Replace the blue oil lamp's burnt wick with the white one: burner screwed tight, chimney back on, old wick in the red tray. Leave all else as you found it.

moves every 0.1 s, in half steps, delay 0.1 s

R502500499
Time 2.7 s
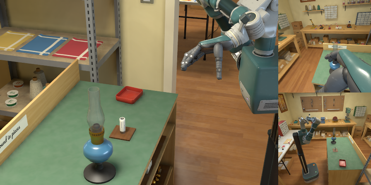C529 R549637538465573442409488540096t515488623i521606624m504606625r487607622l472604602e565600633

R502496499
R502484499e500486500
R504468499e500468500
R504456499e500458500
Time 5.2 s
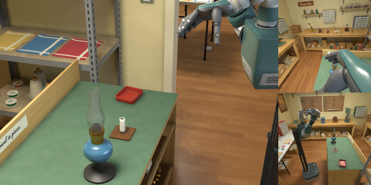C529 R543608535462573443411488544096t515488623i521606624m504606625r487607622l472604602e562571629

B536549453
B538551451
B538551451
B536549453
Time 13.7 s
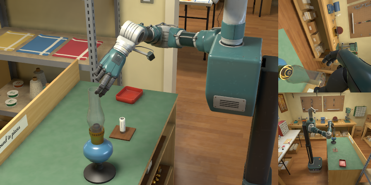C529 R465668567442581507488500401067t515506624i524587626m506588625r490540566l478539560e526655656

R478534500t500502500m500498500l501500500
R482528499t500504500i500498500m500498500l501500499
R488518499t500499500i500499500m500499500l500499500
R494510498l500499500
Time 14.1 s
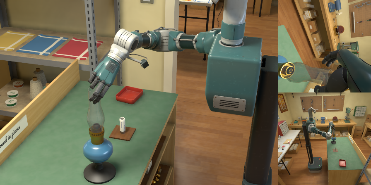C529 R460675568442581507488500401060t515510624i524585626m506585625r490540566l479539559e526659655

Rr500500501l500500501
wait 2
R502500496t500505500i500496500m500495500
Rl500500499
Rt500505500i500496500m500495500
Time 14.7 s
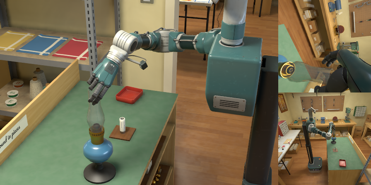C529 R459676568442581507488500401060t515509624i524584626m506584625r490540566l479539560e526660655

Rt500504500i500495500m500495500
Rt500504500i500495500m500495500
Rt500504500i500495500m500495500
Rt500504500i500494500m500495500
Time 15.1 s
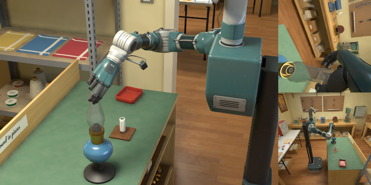C529 R459676568442581507488500401047t515515624i524578626m506577625r490540566l478539559e526660655

Rt500504500i500494500m500495500
Rt500504500i500494500m500495500
Rt500499500i500494500m500495500
Rt500502499i500498499m500499499
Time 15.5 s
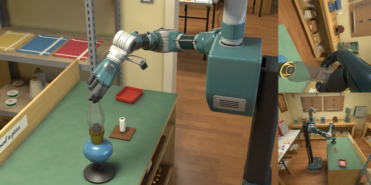C529 R459676568442581507488500401039t515518625i524572626m506572626r490540566l478539559e526660655

Rt500508499i499497499m500499499r500500498l501500499
R502500498t501514498i499497499m500498499r500500497l501500497
Ri499495499m500496499r500500497
R502496498i500494499m500495499r500500497l501500497
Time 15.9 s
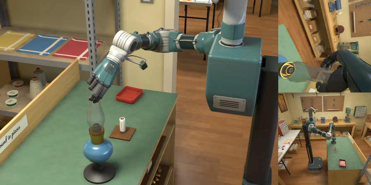C529 R459676568442581507488500401037t515519624i524571626m506571625r490540565l479539558e526660655

R502492496r500500497
R502480496i499493499r500500497l501501498
R502466496r500500497l500500498
R500454502
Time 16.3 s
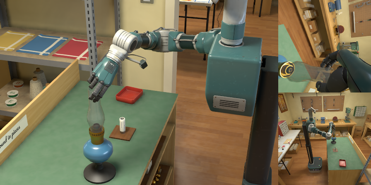C529 R459674568442581507488500401037t516519624i524571626m506571625r490540561l479539555e526659655

R495446510500502500500t500511498r500501497l500500498
R484452529500508500500
R468466551500512500500
R461494563500516500500r500501499l500501499
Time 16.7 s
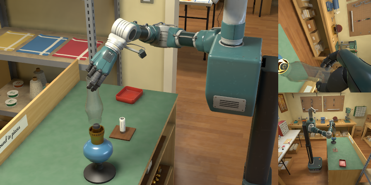C529 R457664571442581508486500401037t516519624i524571626m506571625r490540558l479540553e525654655

R461524563500518500500
R467554557500518500500
R472576548502518502500r499501499l500501499
R474588544502518502500
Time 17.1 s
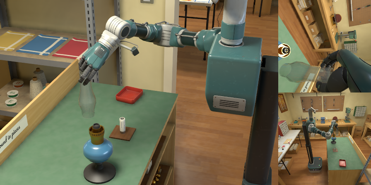C529 R449669586444582515473500404037t515519624i524571626m506571625r491541557l479541552e530656659

R473590542500518500500
R473590542500518500500r500501499
R473590542500518502500e522536504
R473590542500518502500e518534501
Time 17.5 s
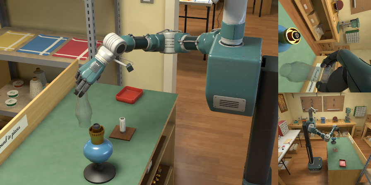C529 R443688596447582523460500408037t515519624i524571626m506571625r490542556l478541551e535665661

R473590542500520500500
R475588542500518500500
R475584540502516502500
R479570534502514502500
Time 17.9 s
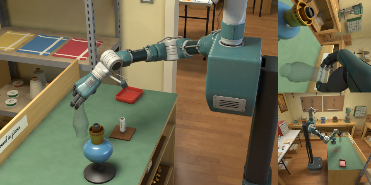C529 R437708607451582530448500415037t515519624i524571626m506571625r490543556l478541551e538673660

R486548521500512500500
R495526510
R500508502
hold
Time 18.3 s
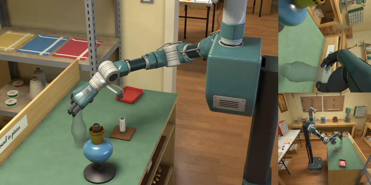C529 R433720613454582534441500419037t515519624i524571626m506571625r490543556l478541551e539678658

hold
hold
R502502498
R502506498
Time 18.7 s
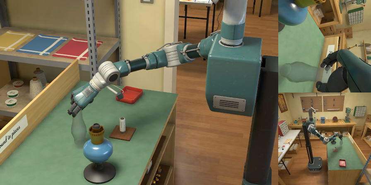C529 R433720613453582534441500419037t515519624i524571626m506571625r490543556l478541551e539678658

R504512498
R504516498500500502500
R502518498
R502516498
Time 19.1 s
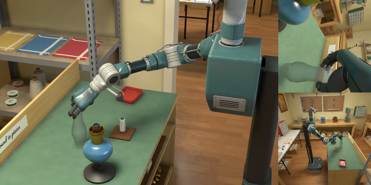C529 R433723614453581534441500419037t515519624i524571626m506571625r490543556l478541551e540679657

R502512496
R504506496
hold
R502500498
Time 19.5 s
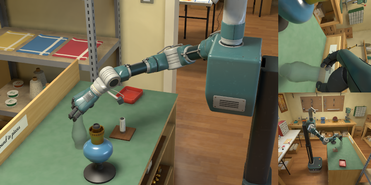C529 R433726614453581534441500419037t515519624i524571626m506571625r490543556l478541551e540681657

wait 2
Rt501508499i500495499m500496499
R504498496t500503500i500498500m500499500
Rt500499500i500501500m500501500
R504496496t500499500i500502500m500502500
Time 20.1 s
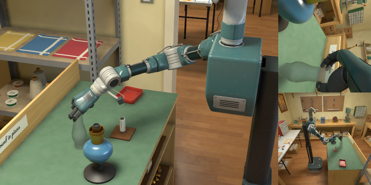C529 R433726614453581534441500419037t515518624i524571626m506571625r490543556l478541551e540681657

R506492496t500498500i500502500m500502500
R509484491t500498500i500502500m500503500
R519470486t500495500i500507500m500507500r500499501l500499501
R526458480t500490500i500512500m500511500r500497503l501498503
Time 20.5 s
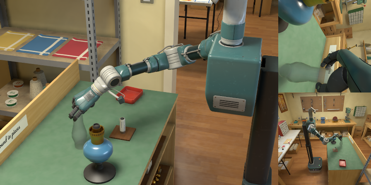C529 R434725613453581534441500419041t515517624i524573626m506573626r490543556l478541551e541680657

R530452471496504496500t500486500i500516500m500515500r500498506l501498505
R529454463492510495500t500491500
R526460456489516491500i500506499r500500503
R526466448485520487500r500500502l500500502
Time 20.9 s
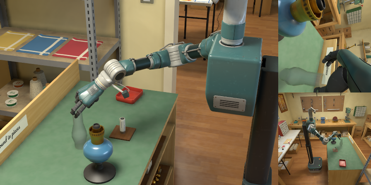C529 R440715607455583533438498421070t515504625i524589626m506589626r490540561l479539555e541679659

R523468444481522486500r500500502e474498480
R525470442481524484500r500500502l500500502
R525468442481524484500r500500502
R525468442481524486500r500500502l500500502
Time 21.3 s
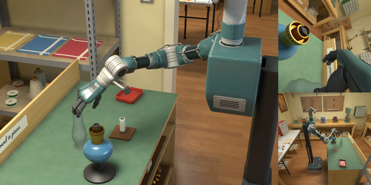C529 R446709596469591527426495433073t515503624i524591625m506590626r490540564l479539557e536679655

R525470444481526486500r500500502
R525472444481526484500
R525470442479524484500
R525470442481524486500
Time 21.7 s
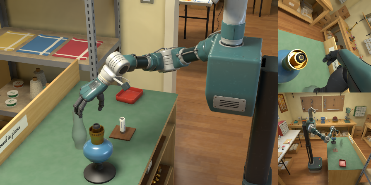C529 R451703583484597517414495449073t515503624i524591625m506590626r490540566l478539559e530681648

R524472446481524486500
R522476452483522487500
R517482464487516489500
R512488475493510493500
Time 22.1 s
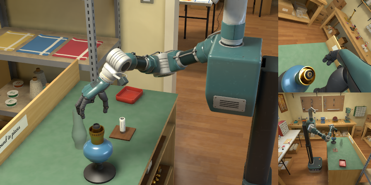C529 R457697572497600504406498465073t515503624i524591625m506590626r490540566l478539559e525682640

hold
R503498494498500500500
hold
hold
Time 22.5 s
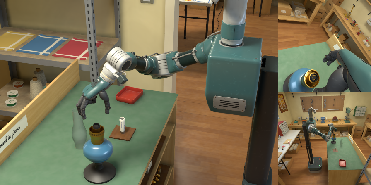C529 R458695568500600500405500469073t515503624i524591625m506590626r490540566l478539559e524682638

R500508498
R500518496
R500532496
R502544496
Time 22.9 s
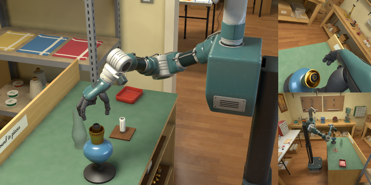C529 R458697568500600499405500469073t515503624i524591625m506590626r490540566l478539559e524683638

R502552498
R502554498
R502548496
R502538496
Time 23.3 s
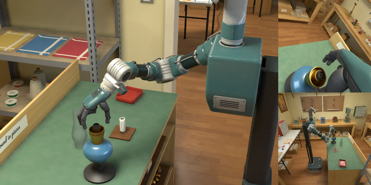C529 R458708568500600500405500469073t515503624i524591625m506590626r490540566l478539559e528688638

R502526498
R500514498
R502506498
hold
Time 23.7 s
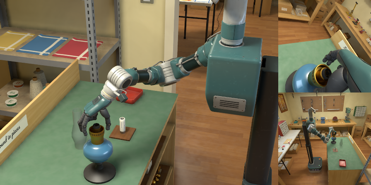C529 R458714568500600500405500469073t515503624i524591625m506590626r490540566l478539559e530691638

hold
hold
Rt500505500i500494500m500495500
hold
Ri500494500m500495500
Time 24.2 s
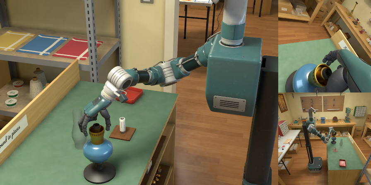C529 R458715568500600500405500469067t515505624i524588625m506588626r490540566l478539559e531691638

Rt500504500i500494500m500495500
Rt500504500i500494500m500495500
Rt500504500i500495500m500495500
Rt500504500i500495500m500494500
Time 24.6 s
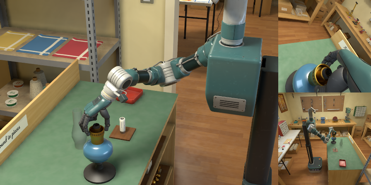C529 R458714568500600500405500469056t515510624i524580625m506582626r490540566l478539559e531691638

Rt500499500i499500500m500499499
Rt501511499i499495499m500495498r500500499l501500499
Rt501523497i499490499m500490497r500500497l501500497
Rt502532494i499485498m500486497
Rt502530494m500486497r500500497l501500497
R500500496500488500500t502531493i498483497m500483496r500500497l501501498
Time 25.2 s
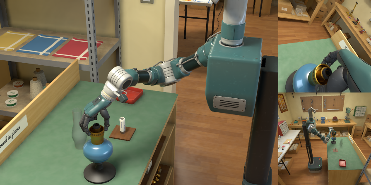C529 R458715568500600500405500469051t515513624i524578625m506580625r490540563l479539557e531691638

R502502496500466500500l501501498
R502504496502440500500m500484496r500500497l500500498
R504504496502418500500
R506504496500408498500t494531493m501486496r500501497l500500498
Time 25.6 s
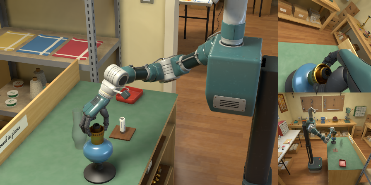C529 R457715569500600501419500441050t521513624i523578625m505578625r490540560l479540554e530688641

R506504496500404498500
R506504498500404498500
R504504500500404498500i499485498r499501498l500501499
R502504500500404498500
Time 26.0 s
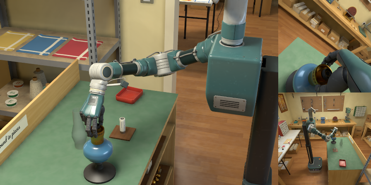C529 R458714568500600500476500403051t514512624i524577625m506579625r490541558l479540552e525682641

R502504500500404500500
R502504500500404500500r500502499l500501499
R500504500502404498500
R502504500502404498500e447444422
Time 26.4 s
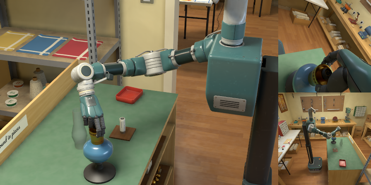C529 R458714568500600499545499411051t514512624i524577625m507579625r490542556l478541551e515675630

R502504500502406500500e450428426
R502502500502414500500e458426429
R500502500502428500500e470442434
R500502500502452500500
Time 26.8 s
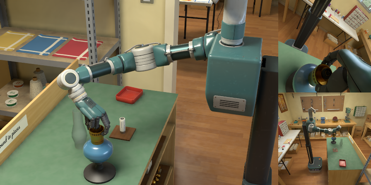C529 R458714569500600499590500456051t514513624i524577625m507579625r490543556l478542551e505662615

R502502500502478500500t502531493e492484475
hold
hold
hold
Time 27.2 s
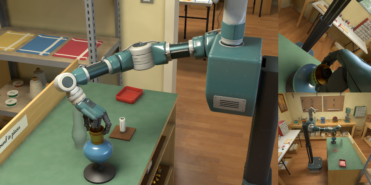C529 R458714569500600499596500471051t514513624i524578626m507579625r490543556l478542551e503657609

R502502498502502500500t501516498i499492499m500492499
R502502500502504500500t499500500i500499500m500499500
R502502500500506500500t500499500i500501500m500501500e498492502
R502500500500510500500t500499500i500501500m500501500e499486508
R500500498502528502500t501499500i500502500m500502500
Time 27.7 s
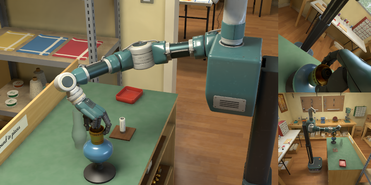C529 R458714569500600499595499467055t514511624i525579626m507581625r490543556l478542551e503656610

R500500496502550502500t501498500i500502500m500502500
R502500498500574502500t501493500i499508500m500508500r500499504l500499503
R504500500500596500500t500492500i499512500m500510500
R504500500498606500500t500494500i499509500m500506500r500498507l501498506
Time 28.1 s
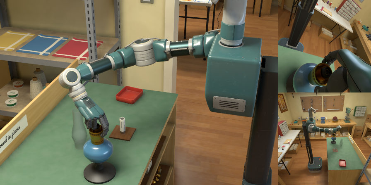C529 R458714568500600501572501430065t515506624i524586626m507587625r490542558l478541552e505657620

R504500498498606502500t500498500i500503500r500500504
R504500498500606502500i500498500r500501503l500500503e550506590
R504500496500602502500r500500502l500500502
R504498496498592502500l500500502
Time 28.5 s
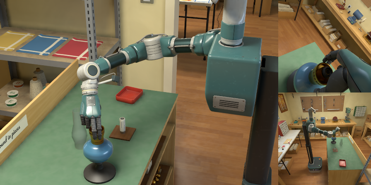C529 R458714569500600501501501400073t515503624i524591626m507591625r490542563l478540557e516661641

R504500496498582502500e526474544
R502500496500578502500r500499501
R502498498500574500500e505466516
R504500498500572500500r500499501
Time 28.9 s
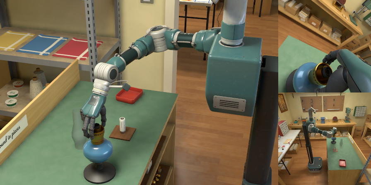C529 R458714569500600501443500418073t515503624i524590626m507591625r490541565l478539559e521655651

R502500498500574500500
R502500496500580500500
R500498496500586502500
R500498496502596502500e474528458
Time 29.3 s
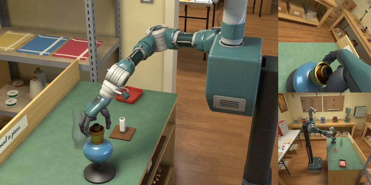C529 R458714569501600500408501461073t515503624i524590626m507591625r490540566l478539559e521655651

R500498496502604502500
R500498496502606502500e460526425
R502500496502606500500
R502500496502592500500e467522420
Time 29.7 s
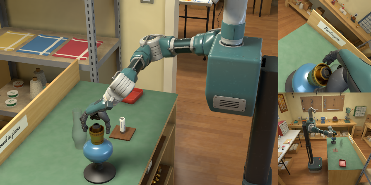C529 R458714569500600499407500536073t515503624i524590626m507591625r490540566l478539559e515661639

R504500498502572500500
R504498500502544500500
R504500498502518498500
hold
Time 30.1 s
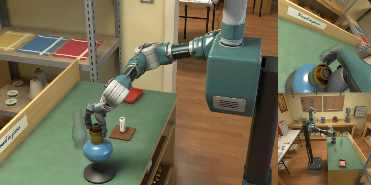C529 R458714569499600500432500573073t515503624i524590626m507591625r490540566l478539559e510665626

hold
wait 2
R502500500
hold
hold
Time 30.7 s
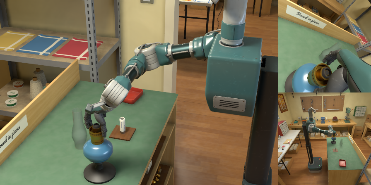C529 R458714569500600500432500573073t515503624i524590626m507591625r490540566l478539559e509665625

hold
Rt500504500i500498500m500496500
Rt500505500i500497500m500495500
Rt500505500i500497500m500495500
Rt500505500i500496500m500495500
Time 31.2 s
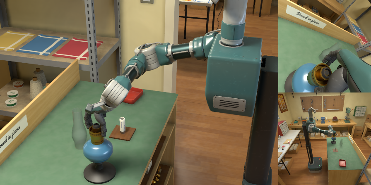C529 R458714569500600500432500573066t515506624i524588626m507587625r490540566l478539559e510665626

Rt500505500m500495500
Rt500504500i500496500m500495500
Rt500504500i500496500m500495500
Rt500499500i500496500m500495500
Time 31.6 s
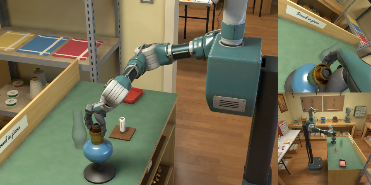C529 R458714569500600500432500573057t515510624i524584626m507581626r490540566l478539559e510665626

Ri500496500m500499500
Ri500495500
Ri500495500
Rt501506500i500498499m500497499
Rt501514499i499495499m499493498r500501498l501500498
Rt501521498i499491499m499490498r500500497
R502500498500494500500t501521498i499490499m500490498r500500497l501500497
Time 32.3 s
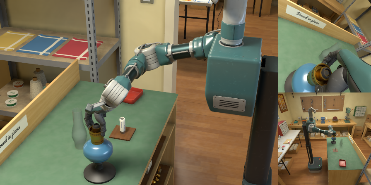C529 R458714569500600500432500573053t515511624i524579625m506579625r490540565l479540558e510665626

R502500498500472500500t501521497i499488499m500489498r500500497
R502502498500446500500i499488498r500500497l500500498
R500504498500420500500r500500497l500500498e524474568
R502504498500400500500r500500497l500500498
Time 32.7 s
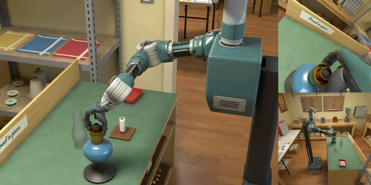C529 R458714569500600500414500551051t515512624i524579625m506578625r490540561l479540555e511664631

R504504498500392498500
R504504498500394498500r500501497l500501498e538472569
R504504496498400498500
R506506498498406498500e519460537
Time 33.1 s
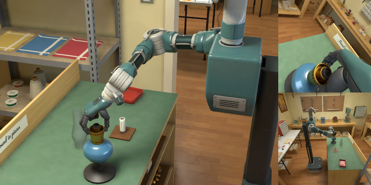C529 R457714569500600501403500476051t515512624i524579625m506578625r490541558l479540553e518657646

R506506498498416498500r499501499l500501499
R506506498500424498500
R506506500500428498500
R506506500500430498500m500489498r500502499l500501499
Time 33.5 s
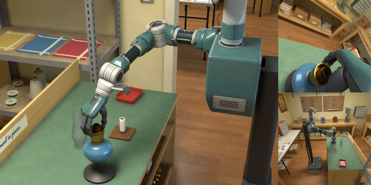C529 R457714568499600501435500424051t514513624i524579625m506578625r490542557l478541552e521650651

R506506500500430498500e488522481
R506506498500426496500
R506506498500416496500e472532452
R506504500500406498500
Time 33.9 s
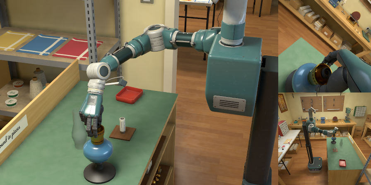C529 R457714568499600500483500401051t514512624i524579625m506578625r490543556l478542551e519653648

R504504500502398498500
R504504500502392498500e450504400
R504504500502390496500
R504502500502390498500
